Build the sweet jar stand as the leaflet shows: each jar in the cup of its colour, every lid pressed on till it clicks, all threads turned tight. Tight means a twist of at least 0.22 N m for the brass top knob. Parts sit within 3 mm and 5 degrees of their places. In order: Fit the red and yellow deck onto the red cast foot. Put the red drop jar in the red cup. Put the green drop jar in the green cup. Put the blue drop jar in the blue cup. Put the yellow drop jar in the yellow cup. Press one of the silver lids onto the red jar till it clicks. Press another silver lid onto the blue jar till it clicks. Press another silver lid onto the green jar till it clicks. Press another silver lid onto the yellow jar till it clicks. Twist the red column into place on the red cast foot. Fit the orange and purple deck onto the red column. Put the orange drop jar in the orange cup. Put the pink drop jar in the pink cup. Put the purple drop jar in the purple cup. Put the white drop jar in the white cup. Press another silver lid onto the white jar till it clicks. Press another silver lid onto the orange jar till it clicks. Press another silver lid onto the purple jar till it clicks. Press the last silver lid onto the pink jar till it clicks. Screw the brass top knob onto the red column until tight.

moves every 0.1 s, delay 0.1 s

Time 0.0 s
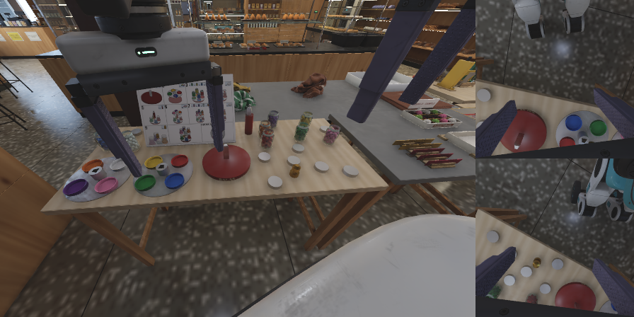C543 R561529313500600500410500455128e613484265 L476547303500600500410500456128e418499260 E474543

hold
R500497500 L500497500
R500490500e500491500 L500490500e500491500
R500483500e500482500 L500483500e500482500
R500479500e500479500 L500479500e500479500
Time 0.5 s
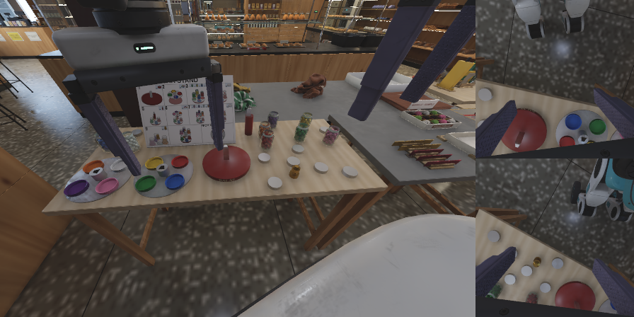C543 R561528313500600500410500455128e613484264 L476547303500600500410500456128e418500260 E474543

R500481500e501481500 L500481500e500481500
R500487500e501485500 L500487500e499485500
hold
hold
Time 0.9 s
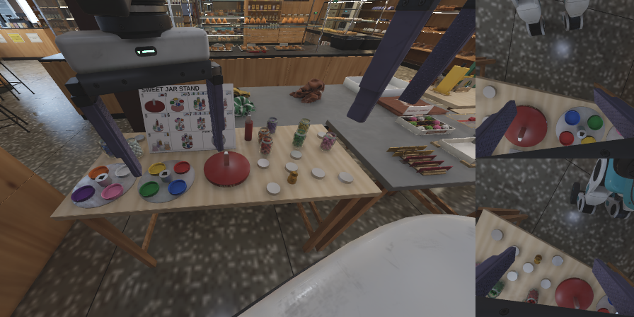C543 R561529314500600500410500455128e613484265 L476548303500600500410500456128e418499260 E474543

hold
hold
hold
B500500498
B500500488
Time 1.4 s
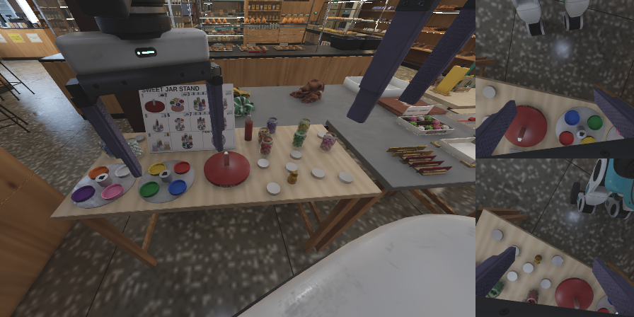C543 R561529313500600500410500455128e613483265 L476547303500600500410500456128e418499260 E474543

B500500471
B500500455
R502500499 L502500500 B500500444
B500500438
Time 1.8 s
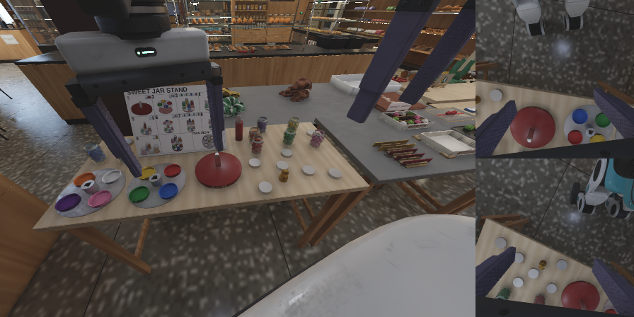C543 R561529313500600500410500455128e615484262 L476547303500600500410500456128e419499262 E474543

B500500437
B500500442
B500500454
B500500469
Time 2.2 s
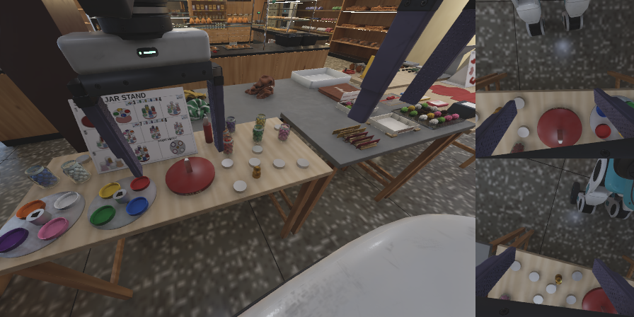C543 R561529313500600500410500455128e614484264 L477548303500600500410500456128e418499260 E474543

B501500486
R498500501 L498500500 B506500497
B518500500
B532500498
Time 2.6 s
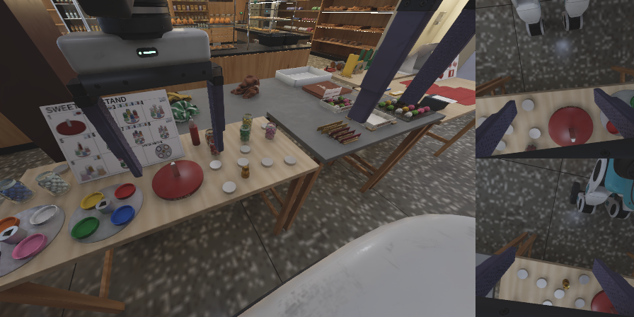C542 R561529313500600500410500455128e613484265 L476547303500600500410500456128e418499261 E474543

B544500495
B553500494
B559500494
B561499493
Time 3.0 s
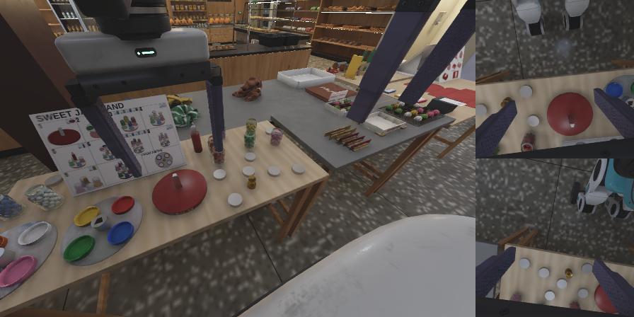C543 R560529314500600500410500455128e613484265 L476547303500600500410500456128e417499260 E474543

B559499493
B554500494
L501499499 B547500495
B536500496
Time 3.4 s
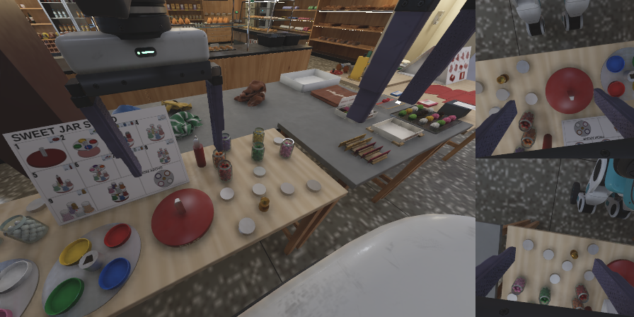C543 R560529313500600500410500455128e612483266 L476548303500600500410500456128e417499262 E474543

B523500498
B510500499
hold
R501499498
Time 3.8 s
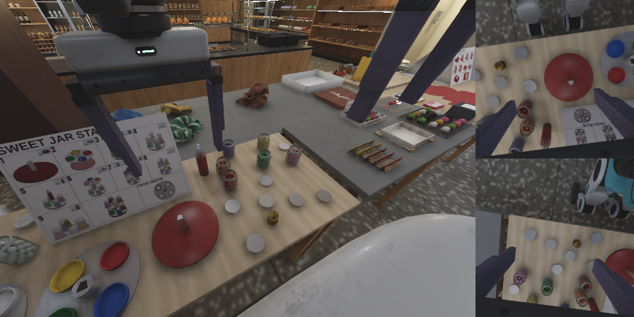C543 R561529313500600500410500455128e613483264 L476547303500600500410500456128e418498260 E474543

hold
hold
hold
hold
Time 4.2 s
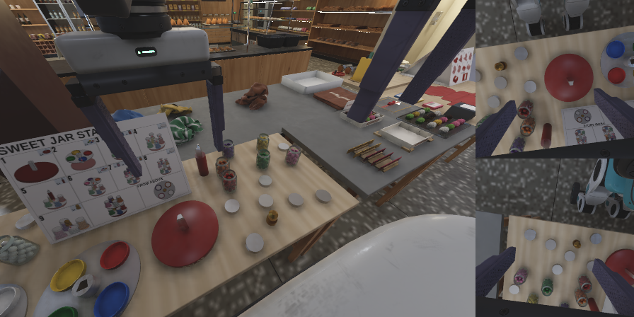C543 R561529313500600500410500455128e613483265 L476547303500600500410500456128e418499260 E474543

E501500
E517506
E545516
E575527
E590533
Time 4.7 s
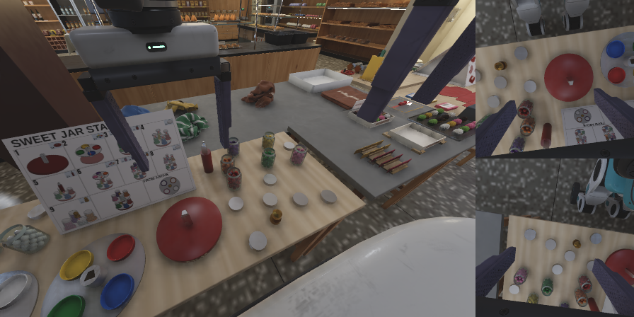C544 R566529310500600500408500462128e615483257 L481547305500600500408500462128e420498266 E478545

E584530
E557521
hold
hold
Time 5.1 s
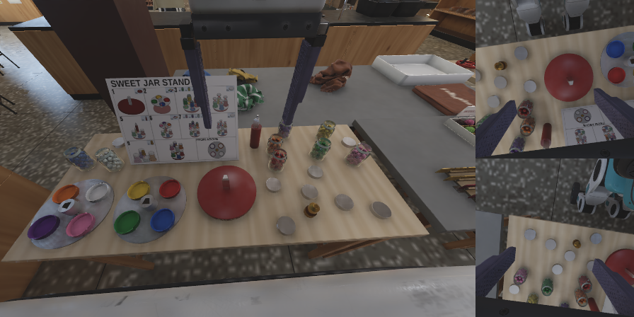C551 R589526284500600500400500496128e617481218 L508545309500600500400500496128e437496294 E498552

hold
hold
hold
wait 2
R501500500500501500500
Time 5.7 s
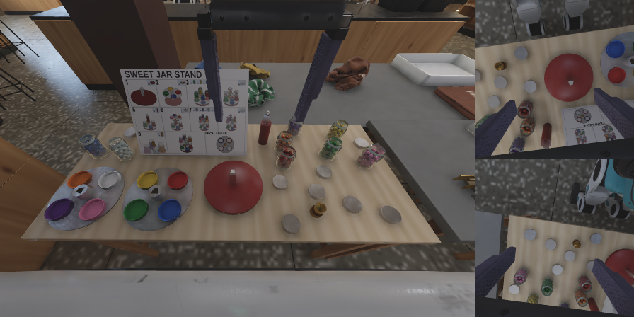C552 R591526281500600500400500500128e616481214 L511545309500600500400500500128e439496297 E500553

R504502500501503501500
R507504499501505503500
R511506498501507504500
R514508499502510505500
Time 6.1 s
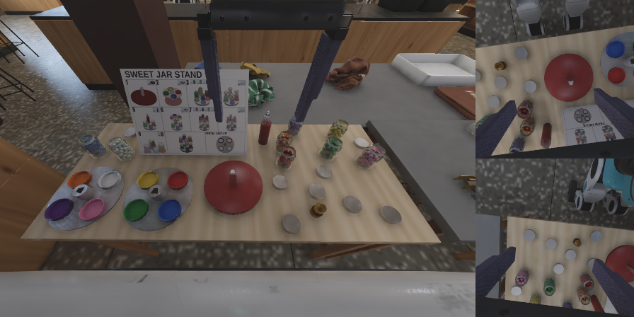C552 R593527281497600501400497505128e618482213 L511545309500600500400500500128e439496297 E500553

R515512499502513506500e517524493
R516516499501514508500e520530495
R516520501500515509500e519532497
R514524503499516509500e519535499
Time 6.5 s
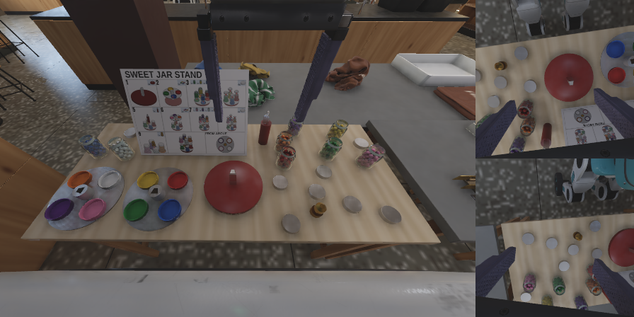C552 R600534281485599506405484528128e627497209 L511545309500600500400500500128e439496297 E500553

R509527505498515509500e519537504
R504529509497514510500e519540510
R499531512496512509500e517540516
R493532515495511508500e515541522
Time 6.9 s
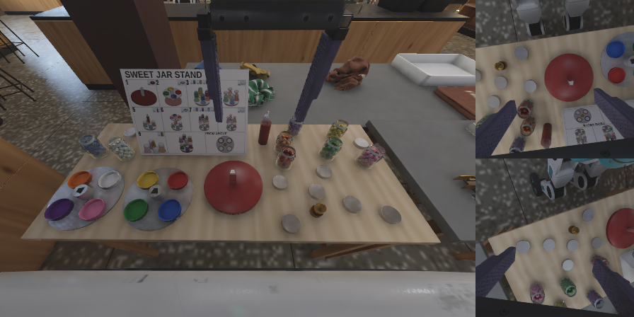C552 R603546284472596507416472546128e633510211 L511545309500600500400500500128e439496297 E500553

R487531518494509506500e512537530
R481528521493507504500e510534536
R477525522493506502500e506528540
R474521523494505499500e502521542
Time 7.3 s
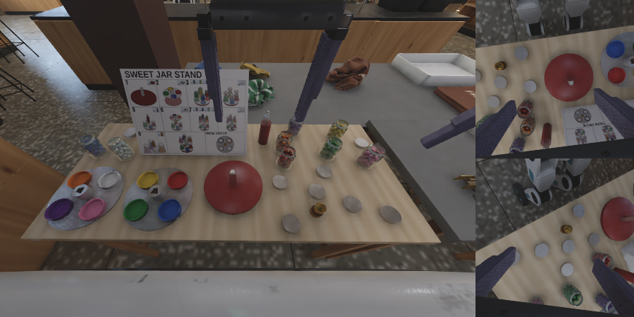C552 R596559292465594501425471559128e639526224 L511544309500600500400500500128e439496297 E500553

R473518522495503496500e498515543 Le500500500
R473514521496502494500e495508543
R473510520498503492500e493500542 Le499499500
R475509518498503491500e491494537 Le499499499
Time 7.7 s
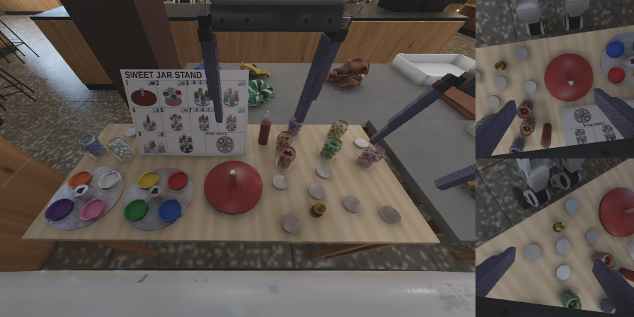C552 R584566301471596496426481565128e638534243 L511545309500600500400500500128e439496297 E500553

R480505516500502490500e489491534
R483503514501502489500e489487529
R486502512502503490500e489485524
R490500511502503491500e490487520
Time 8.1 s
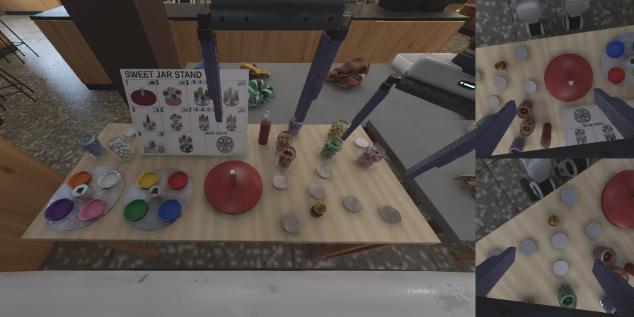C552 R576568308487599496427493568128e633529259 L511544309500600500400500500128e439495296 E500553

R493499509502502492500e491488516
R495499507502501493500e493491512
R497499505502501495500e495494508
R498499502e497496504
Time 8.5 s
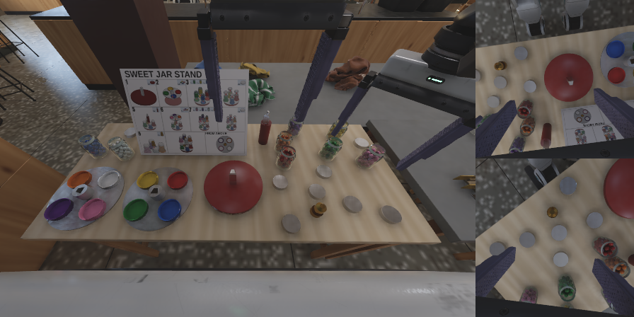C552 R573568312499600499429500570128e629524266 L511544309500600500400500500128e439495296 E500553

Re500499500
R500500500500500500500
hold
hold
L495504500500494500500
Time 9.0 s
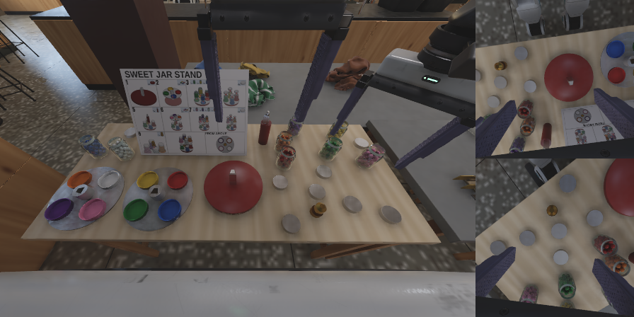C552 R573568312500600500429500570128e628523267 L511545309500600500400500500128e439495296 E500553

L489509500500487500500
L481515500500478500500
L474520500500470500500
L469523499500464500500
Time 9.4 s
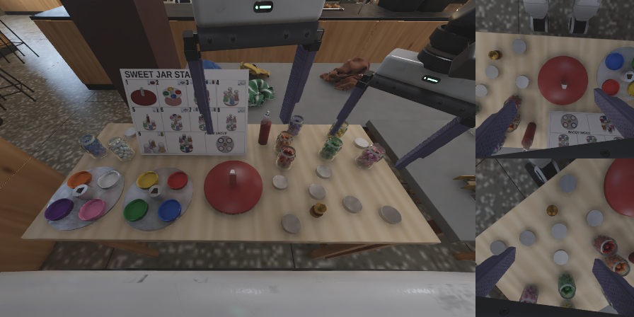C552 R573568312500600500429500570128e628523267 L504550309500600500403500475128e433496296 E500553

L467526499500460500460
L465527499500458500460
L465527500499458500460e465504490
L465526500499458500460e467503488
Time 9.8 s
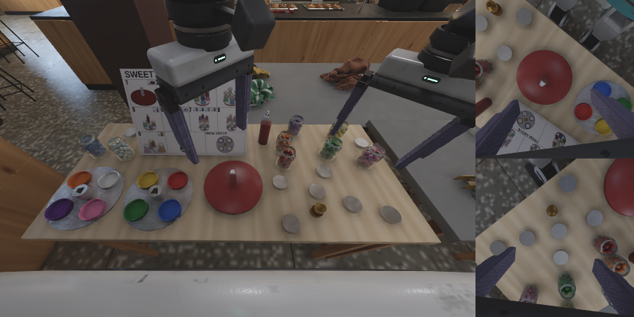C552 R573568312500600500429500570128e628523267 L490561309500600500436500424106e418499294 E500553

L465526499500458500466e468505487
L465527499500458500500e470507487
L465527499500459500500e471508486
L466527499500459500500e472509485
